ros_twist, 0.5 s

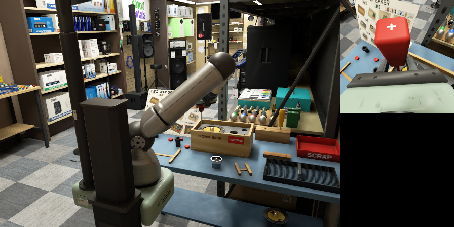R 667 -37 241, 66 47 -59, 58 -81 0, 42. Base. Camera -688 -463 655, 86 40 -31, 40 -91 -4

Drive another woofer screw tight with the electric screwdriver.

twist: {linear: {x: 0.079, y: -0.090, z: 0.027}, angular: {x: 0.00, y: 0.01, z: -0.09}}
gripper: {position: 0.032}
cmd_vel: {linear: {x: 0.000, y: 0.000}, angular: {z: 0.000}}
